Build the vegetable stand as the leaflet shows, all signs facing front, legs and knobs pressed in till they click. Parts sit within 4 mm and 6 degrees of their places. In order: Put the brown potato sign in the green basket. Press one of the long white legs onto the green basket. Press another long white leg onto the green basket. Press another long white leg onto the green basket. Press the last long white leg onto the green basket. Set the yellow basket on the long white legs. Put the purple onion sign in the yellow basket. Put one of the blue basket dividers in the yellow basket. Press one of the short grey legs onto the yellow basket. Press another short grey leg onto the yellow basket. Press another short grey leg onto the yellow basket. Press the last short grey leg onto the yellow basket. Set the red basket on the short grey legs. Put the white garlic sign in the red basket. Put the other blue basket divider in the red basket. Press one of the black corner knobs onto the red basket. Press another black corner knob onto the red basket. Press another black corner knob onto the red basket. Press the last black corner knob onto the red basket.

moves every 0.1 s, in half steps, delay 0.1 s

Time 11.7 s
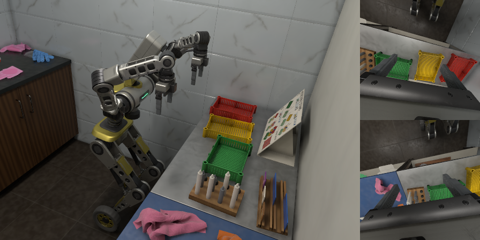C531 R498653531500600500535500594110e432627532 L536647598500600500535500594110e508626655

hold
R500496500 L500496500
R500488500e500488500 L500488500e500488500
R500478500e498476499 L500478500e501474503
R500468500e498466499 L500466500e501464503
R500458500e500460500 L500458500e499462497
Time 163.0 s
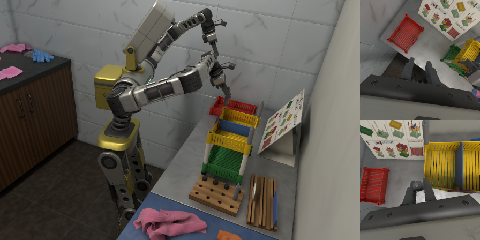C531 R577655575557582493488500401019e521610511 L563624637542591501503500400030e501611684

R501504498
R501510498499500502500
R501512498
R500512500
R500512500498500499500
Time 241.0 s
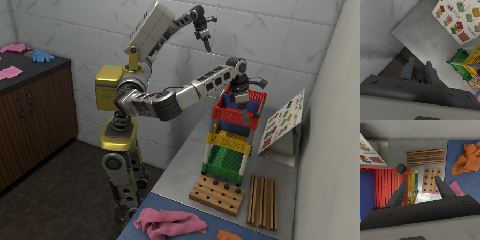C531 R577643492534594495487500401073e499615456 L553623652541591507516500401030e489614690

R470596484e466540464
R471598491e471540471
R473598496501502503500e477536478
R474596504
R475596511500502500500
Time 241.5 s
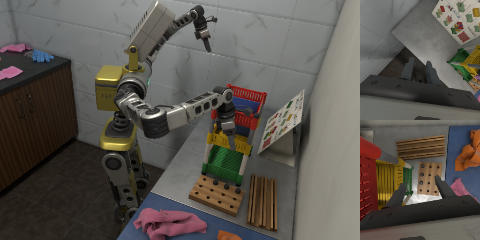C531 R569670489534594495485500401073e492625448 L553623652541591507516500401030e489615690

R475596515
R476598518
R480596519500502500500
R480596519e514516504
R487586514
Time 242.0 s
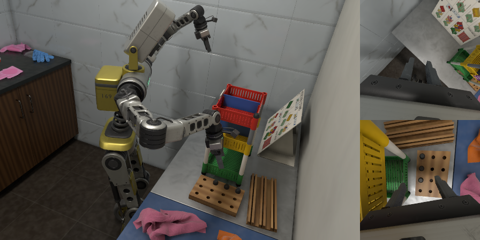C531 R562697493534594494484500401073e493632448 L553623652541591507516500401030e489614690

R492572507502500501500
R497546501
R500516500
hold
hold
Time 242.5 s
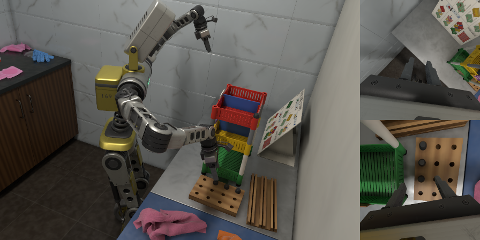C531 R561710495534594495483500401073e495635448 L553623652541591507516500401030e489614690

R503524499498500499474
R508548497
R508554497
R507546499
R505536498
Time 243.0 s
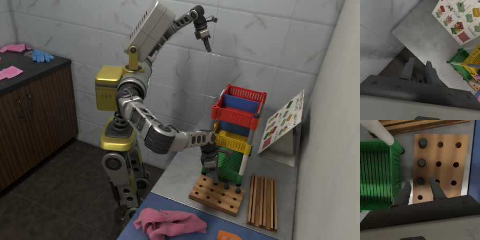C531 R562719494534594494483499401047e498639450 L554623652541591507516500401030e489614690

R503524499
R500512500
R500504500
R500500500498502499500
R500500500498502499460
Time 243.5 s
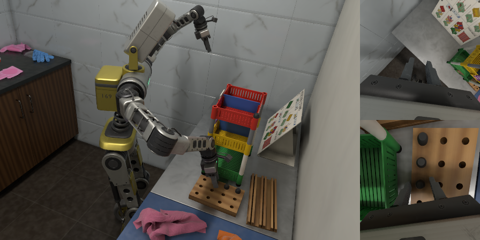C531 R563724494534594494483499401047e500640451 L553623652541591507516500401030e489614690

R500500500500500500460
R500500500500498500471
R500500500500500500500
hold
hold
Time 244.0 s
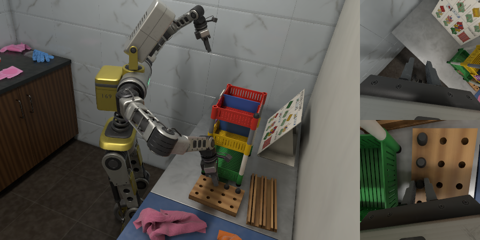C531 R563724494534594493483499402022e500640451 L553623652541591507516500401030e489614690

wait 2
R500472500502500501500
R499440502503500499500e484474492
R488418501
R473410501
R464406501
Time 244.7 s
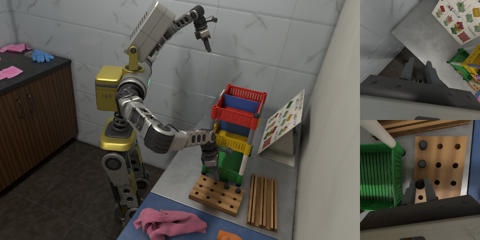C531 R561710494535594494483500402022e493635448 L554623652541591507516500401030e489615690

R460406501
R457408502
R456408504
R457408513e473478492
R459410523499498502500e489472499
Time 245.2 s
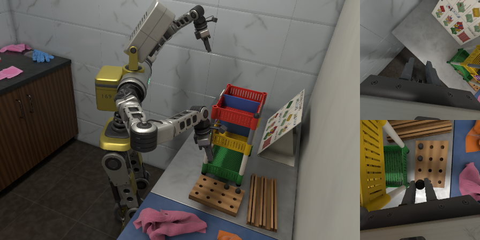C531 R549684495535593494483500401022e482631444 L553623652541591507516500401030e489614690

R465416539e509464509
R472422555499498502500
R484432574
R491448586502498501500
R500462597502498501500
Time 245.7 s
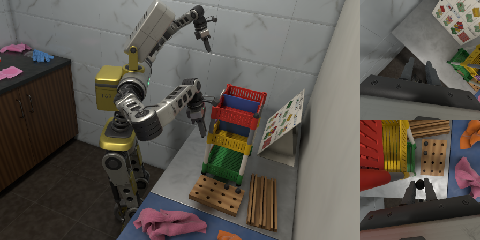C531 R542664507535594494484500401022e488621448 L553623652541591507516500401030e489614690

R507472600500498500500e572438568
R513478601500496500500e566442577
R518476601e560450580
R524472597e554458584
R530468593502498501500
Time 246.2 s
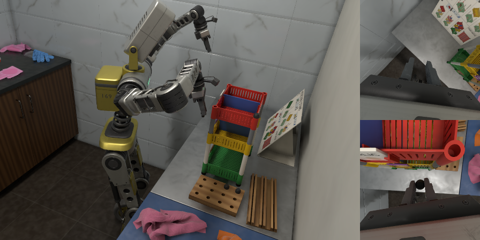C531 R544655537534594495487500401022e510602473 L553623652541591507516500401030e489614690

R537460587
R543454579
R551446572
R557442564
R561438554
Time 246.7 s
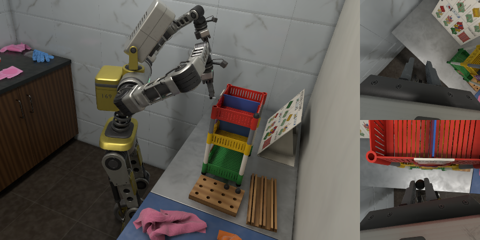C531 R556642560533594496487500401022e518596495 L553623652541591507516500401030e489614690

R566436548
R569436547
R565446545
R547486533499500497500
R527522517
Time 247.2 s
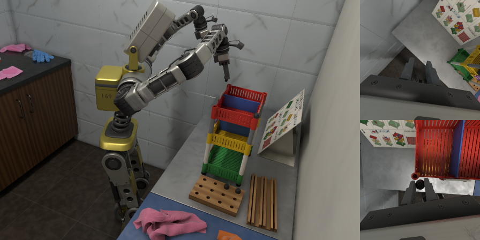C531 R573627574533594496488500401022e520595516 L553623652541591507516500401030e489614690

R514524504
hold
hold
hold
hold
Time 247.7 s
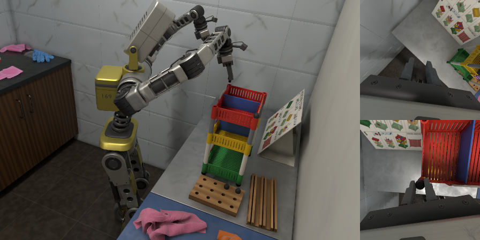C531 R575631575534594496488500401022e521597517 L553623652541591507516500401030e489614690

R503504499
R503510499
R501512498
R501510498
R501510498
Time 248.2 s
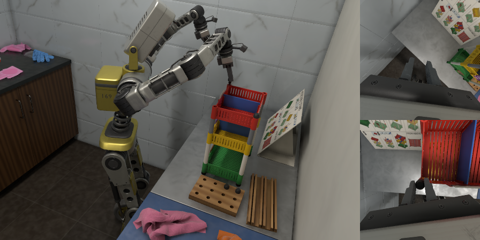C531 R576633575534594496488500401022e522598516 L553623652541591507516500401030e489615690

R500512500
R500512500
R500512500
R500510500
R500510500
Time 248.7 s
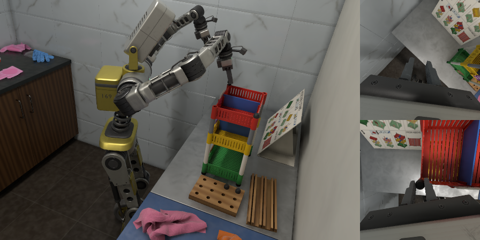C531 R576636575534594496488500401022e523599515 L553623652541591507516500401030e489615690

R500512500
R500512500
R500510500
R500514500
R500518500
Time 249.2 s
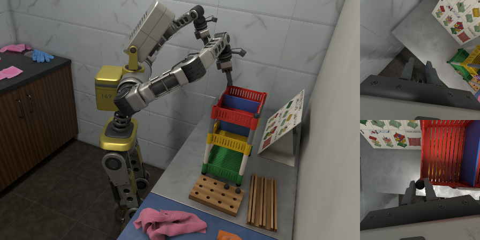C531 R576638575535594496488500401022e523599514 L553623652542591507516500401030e489614690

R500522500
R501528498
R501532498
R503502499500500500500
R503502499499500502500
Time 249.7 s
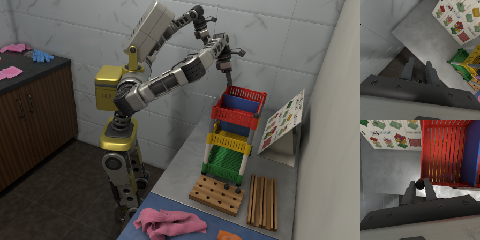C531 R575638575536593496488500401022e523599514 L553623652542591507516500401030e489615690

hold
hold
hold
hold
hold
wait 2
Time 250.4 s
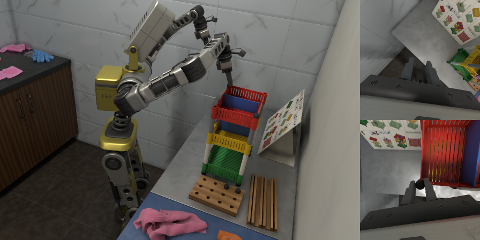C531 R576638574536593496487500401022e523599514 L553623652541591507516500401030e489614690

hold
R500502500499500502524
R498502499
hold
hold
hold
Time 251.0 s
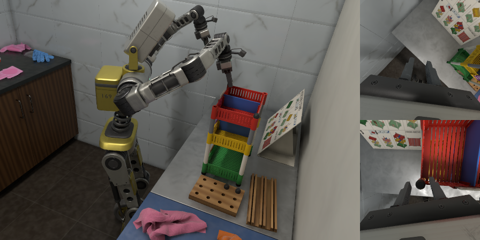C531 R576638574535594495487500401046e523599514 L553623652541591507516500401030e489614690

R500484500499500502500
R499456497
R498434479501500503500
R496428452500500504526
R496434428501500507500
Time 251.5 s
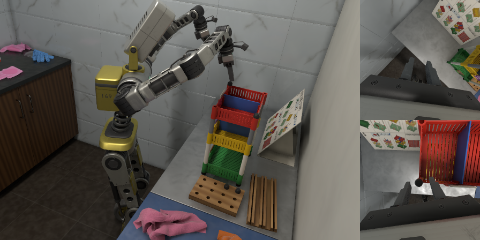C531 R575626569533594495487499401055e520595514 L553623652541591507516500401030e489615690

R495446414501500507500
R493468406501502507500
R489490400
R488506397500500504500
R486516397501500507500
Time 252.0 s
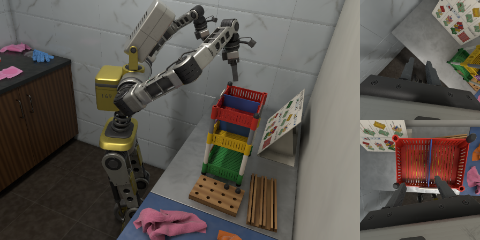C531 R573619543528596496487500401072e516595494 L553623652541591507516500401030e489615690

R485524398500502509500
R486528401501502507500
R485530403501500507500
R485532403499500506500
R487536404499502506500e466528436
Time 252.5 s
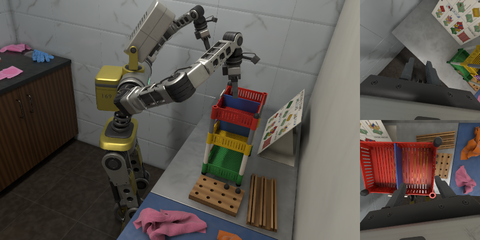C531 R569626515521598497486500401072e510603472 L553623652541591507516500401030e489615690

R487540404501502507500e464530439
R487546408501500507500e466536445
R488554411501500507500e467538452
R492560417499502506500
R495570425499502506500
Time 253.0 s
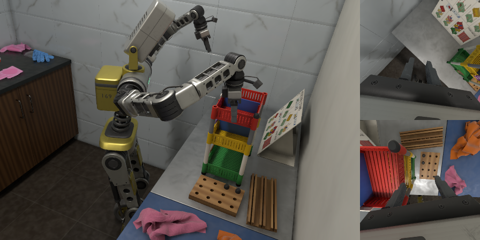C531 R566640490515599498485500401072e500613457 L553623652541591507516500401030e489615690

R498580437501500507500
R502590453502500505500
R508596473500502504500
R510600492499502506500
R514600509501502507500
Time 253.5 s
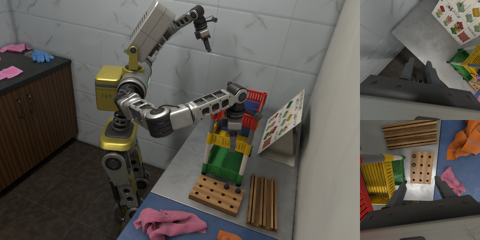C531 R567665479509600498484500401072e498624452 L553623652541591507516500401030e489614690

R517600521502500505500
R519598526502500505500e527520513
R518598528502502505500
R516598527502502505500
R515598525501500507500
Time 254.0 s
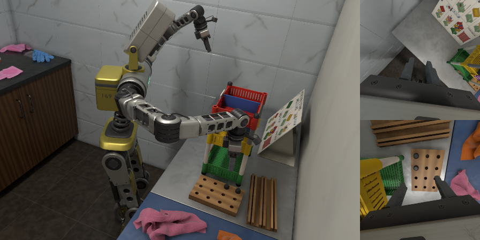C531 R572693486503600500483500401072e505631455 L553623652541591507516500401030e489614690

R513590519
R508578510499500502500
R503552503
R499522502
hold
